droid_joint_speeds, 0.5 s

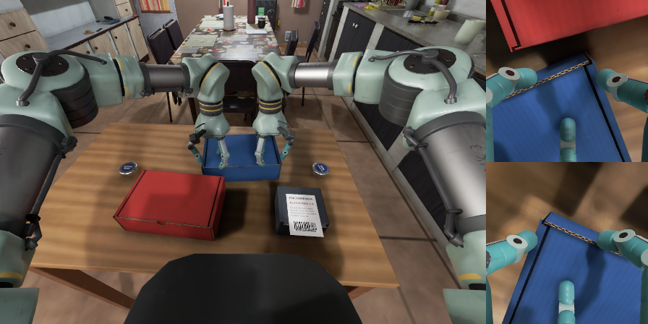R joints 105 12 -113 71 -97 101 114, 556 -81 93, -13 -6 -99, 5 100 -7, 66, tips 0 -41 147, 35 21 147, -36 20 147. L joints 104 15 -110 75 -100 103 122, 545 90 94, -14 5 -99, -15 99 7, 65, tips 0 40 146, 36 -21 147, -35 -19 147. Torso joints 258. Base. Head 0 45. Camera 108 0 516, 70 0 -71, 0 -100 0

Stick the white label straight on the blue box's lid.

[0.18, 0.34, 0.11, 0.38, 0.03, -0.09, -0.31, 0.62, 0.000, 0.009, 0.000, -0.006, -0.005, 0.000, 0.008, -0.003, -0.001, 0.20, 0.28, 0.07, 0.37, 0.01, -0.05, -0.34, 0.62, 0.000, -0.006, 0.001, -0.008, 0.005, 0.000, 0.006, 0.002, 0.001, 0.000, 0.000, 0.000, 0.000, 0.00, 0.00]
